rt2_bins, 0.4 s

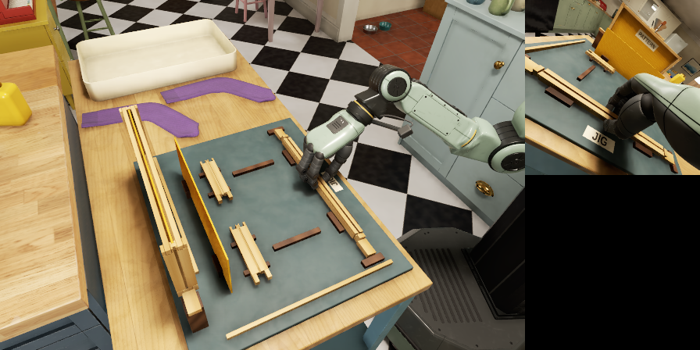R 614 12 40, 15 8 -98, 91 39 17, 16, tips 20 39 148, 30 74 150, 8 74 149, -13 45 71. Base. Camera 775 577 658, -3 -68 -73, -100 4 1

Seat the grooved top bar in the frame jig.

0 131 129 123 119 152 127 252 128 128 128 128 128 128 128 128 128 128 128 128 128 128 128
